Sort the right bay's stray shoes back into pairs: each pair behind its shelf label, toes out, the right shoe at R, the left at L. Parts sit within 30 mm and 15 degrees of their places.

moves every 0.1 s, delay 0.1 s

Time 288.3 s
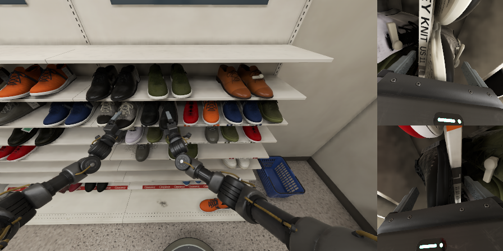C542 R471616402463494593498600506110e544617297 L404616400519494598499400495110e370603275 E500542

R501499530495494498500 L500498529495500501500
R503499515496496499500 L498499514496499501500
R508499494 L496499492
R513500471 L493500468
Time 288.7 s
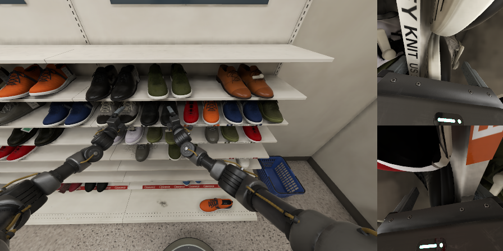C542 R472616408458500591500600500110e547614301 L404616406518500598500400500110e372601279 E500542

R520499453 L491499449
R525498444 L489498439
R526499442 L489499436
R524500450501500502500 L490500441501501499500e473481458
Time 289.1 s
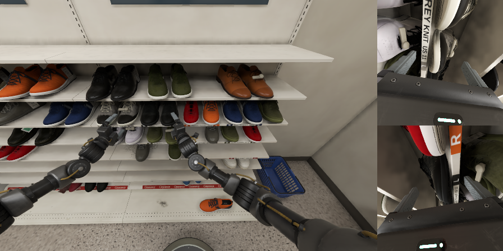C542 R481616388458500591500600500110e563626291 L399616384518500598500400500110e360597262 E500542

R519501461500501504500 L491503448500500497500e479482465
R515500476498502510500 L496507462500499492500e490493475
R512499490496504519500 L502514478500498484500e502508486
R512499498495506527500 L507521491499498475500e511522494
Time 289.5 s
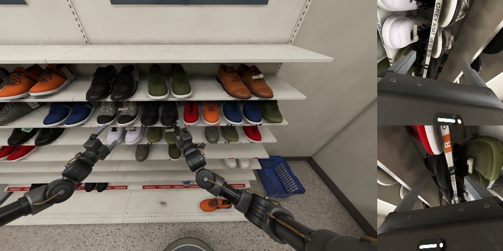C541 R488616376460498592490599498110e569632283 L397618368517500599493400501110e354593252 E500542

R513499501494507531500 L510527497498497469500
R515499502493508533500 L512530499497496466500
R515498501493508534500 L512530499497496465500
R515499500493507534500e479505483 L512531499497496465500
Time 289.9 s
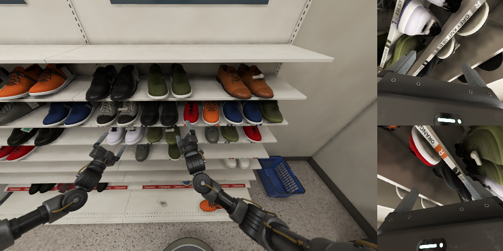C542 R493615376472492596448585492110e563636275 L402629366512496599450413503110e361604250 E500542

R515500500493507534500e478504484 L512532499497496464500
R515501501492508534500e476503485 L513531500497496464500
R514501501492508534500e479501490 L513531499497496465500
R514500500493508533500e488498500 L512531499497496466500
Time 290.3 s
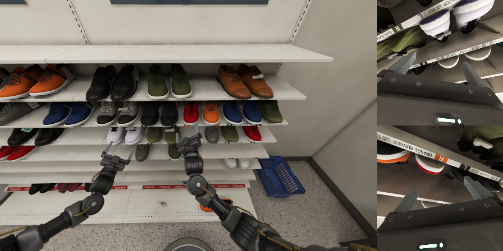C542 R500615377488493599410544492110e552638267 L407643366503496600411455501110e375620248 E500542

R514500500493507533500e493497505 L512531499497496466500
R513501501494506528500e496496507 L511527500498497470500
R509501501495505521500e499496508 L508519500498498478500
R505501500497503512500e500497507 L505512499499498487500
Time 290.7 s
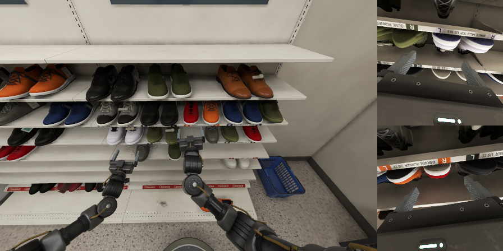C542 R505616377499499600400504499110e550636269 L411654366498499600400495498110e385628247 E500542

R502500499499502505500e500499504 L501505499499499495500
hold
R500499500500500500500
hold
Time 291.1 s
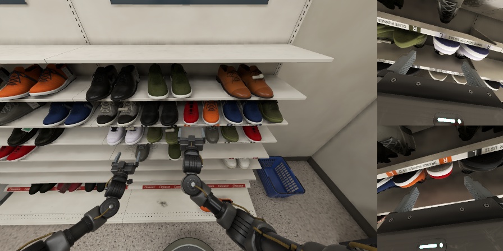C542 R505616377500500600400500500110e550636270 L412656365497500600400500497110e387629247 E500542

R501500502
R501501510
R501501520500499500500
R501501531
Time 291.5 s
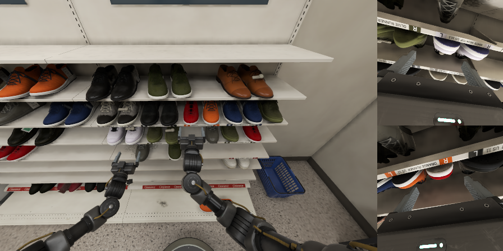C542 R505616380500500600400500500110e550636272 L412655366497500600400499497110e387629247 E500542

R501501537
R500501536
R500500532499499500500
R500499526
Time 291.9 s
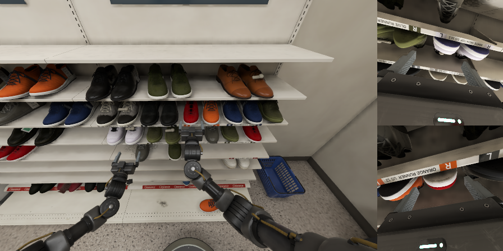C542 R505617394499500600400500499110e549631280 L412655365497500600400499497110e387629246 E500542

R500499521500499500460
R500500512500500500460
R500500504500500500460
R500500500500500500460
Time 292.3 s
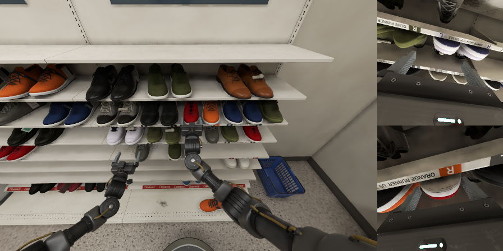C542 R505616401499500600400500499089e548627286 L412655365497500600400499497110e387629246 E500542

R500499500500500500490
R500499500500500500490
R500500498500500500490
R500500492
R500500484
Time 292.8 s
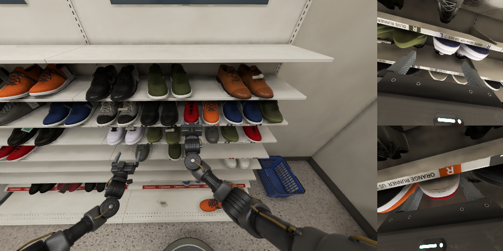C542 R505616401499500600400500499089e548627286 L412655365497500600400499497110e387629246 E500542

R500499475
R501499470e508512482
R501499473e508510485
R500500481500500500521
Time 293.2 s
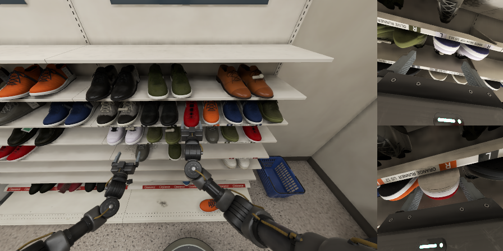C542 R506616389499500600400500499089e550632279 L412655366497500600400499497110e387629247 E500542

R500500490
hold
hold
hold
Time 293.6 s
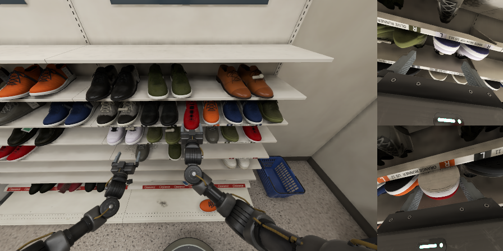C542 R506616387499500600400500499089e551633277 L412655365497500600400499497110e387629247 E500542

hold
hold
hold
R500500500500500498500
R500500497501500491500
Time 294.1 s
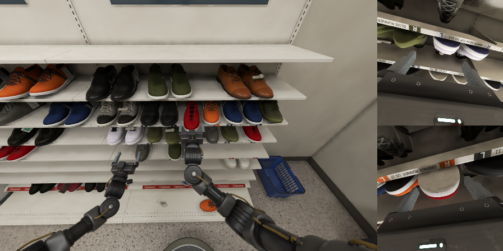C542 R506616387499500600400500499110e551633277 L412655365497500600400499497110e387629247 E500542

R500500493501500482500
R501499491501500471500
R500499491501500461500
R500500494501501455500
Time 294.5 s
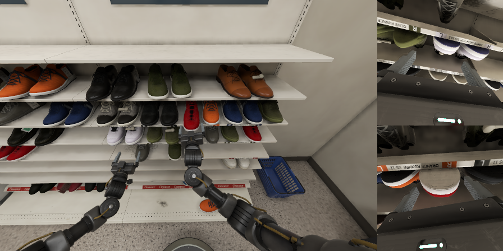C542 R506616385499499600403524499110e553633278 L412655365497500600400499497110e387629247 E500542

R500500498502502454500e510494514
R500500500503502454500
R501500502503502455500
R500499502503501459500
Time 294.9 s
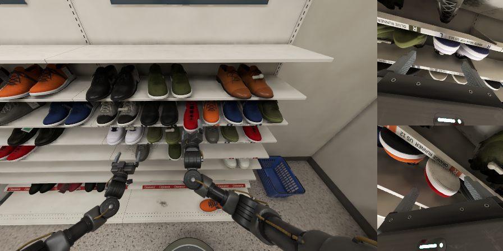C542 R506616383499496600444582503110e558630284 L412655365497500600400499497110e387629247 E500542

R500499505503501463485
R500500513504502471500
R500502521505502480475
R499502523504501486500
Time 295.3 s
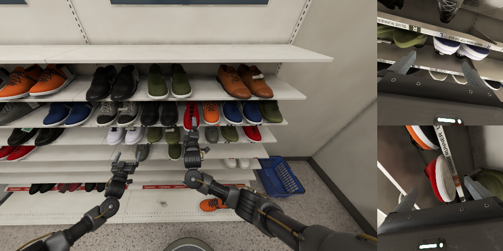C542 R506616386499492600485599507103e560628288 L412655366497500600400499497110e386629247 E500542

R500502520503501491460
R500501512502500495460
R501500504501500499460
R500499500500500500460
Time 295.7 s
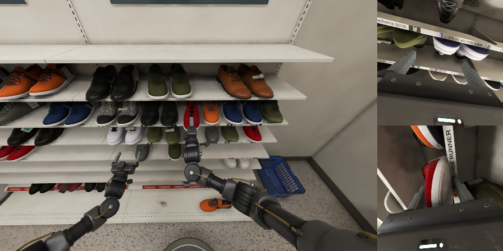C542 R505617394499487599500599513053e558625292 L412655365497500600400499497110e387629247 E500542

R500500500500500500490
R500500500500500500490
R500500500500500500490
hold
